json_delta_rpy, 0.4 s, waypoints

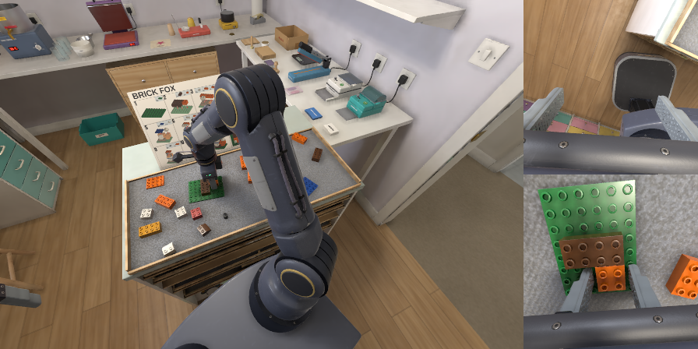R 494 -206 32, 0 0 -100, 89 -45 0, 41. L 329 291 234, 0 0 -100, 0 -100 0, 110. Base. Head -40 52. Camera 29 -48 660, 47 -40 -79, -65 -76 0

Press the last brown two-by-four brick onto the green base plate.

{"right": {"position": {"x": 0.3, "y": -0.5, "z": 12.5}, "rotation": {"roll": 0.1, "pitch": 0.0, "yaw": 0.1}}, "left": {"position": {"x": -0.2, "y": 0.0, "z": -0.2}}, "base": {"forward": -0.1, "left": -0.1, "turn_left": 0.0}, "head": {"pan": 0.1, "tilt": 0.0}}
